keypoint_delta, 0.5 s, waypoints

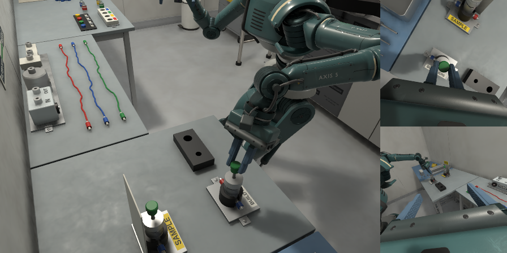R -42 342 1135, -3 17 -98, -100 -4 2, 110. L 122 511 466, -26 92 -28, -71 1 70, 24. Base. Camera 650, 1 65 76, 100 -2 0

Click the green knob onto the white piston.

R500500499 L500502500472500529529500473 B500500500
